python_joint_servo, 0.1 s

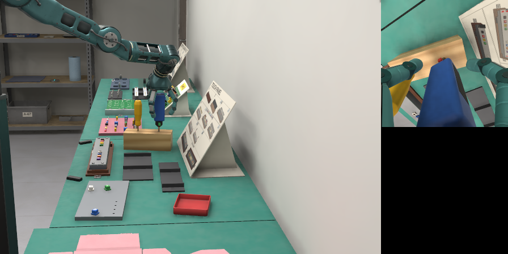R joints -49 56 26 40 -88 80, 387 456 152, 0 -1 -100, 83 -56 0, 77, tips 0 -47 152, 41 23 152, -41 24 152. Torso joints 785. Base. Camera 1130 -1434 638, -30 92 -26, 95 31 1
arm.servo_j([-0.850, 0.972, 0.454, 0.692, -1.543, 1.389])
arm.gripper.move(0.077)
arm.move_thumb(0.000, -0.047, 0.152)
arm.move_index(0.041, 0.023, 0.152)
arm.move_middle(-0.041, 0.024, 0.152)
torso.move(0.785)
base.move(0.000, 0.000, 0.000)

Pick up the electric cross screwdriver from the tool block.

arm.servo_j([-0.849, 1.027, 0.285, 0.699, -1.452, 1.314])
arm.gripper.move(0.078)
arm.move_index(0.040, 0.023, 0.152)
arm.move_middle(-0.041, 0.024, 0.153)
